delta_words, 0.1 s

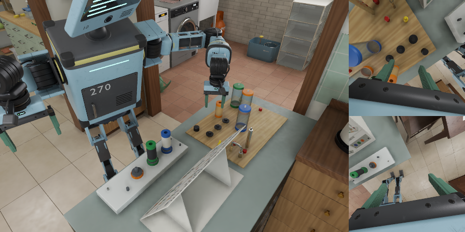R -409 466 486, 0 100 0, -83 0 -56, 110. L 179 672 914, 0 100 0, -99 0 11, 64. Base. Camera 1650, -1 63 78, 100 2 0

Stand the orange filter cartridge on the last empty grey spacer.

R right 0 L right 26 down 14 away 48 tipaway 0 B500500500
